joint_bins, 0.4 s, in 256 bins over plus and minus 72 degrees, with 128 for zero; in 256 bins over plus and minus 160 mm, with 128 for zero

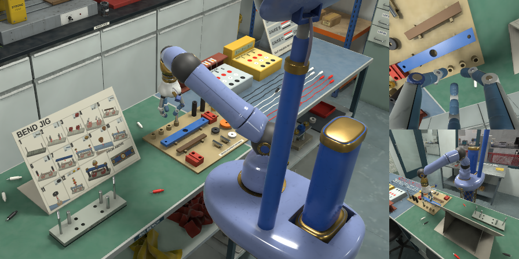R joints -21 56 -55 84 48 65 -77, 585 -112 121, 0 -1 -100, 83 56 -1, 30, tips 0 -23 147, 20 11 147, -20 12 147. Torso joints 595. Base. Camera -541 1114 1218, 51 -64 -58, -75 -66 5

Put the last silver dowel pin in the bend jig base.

145 138 130 110 131 133 133 54 128 128 128 128 128 128 128 128 128 127 128 128 128
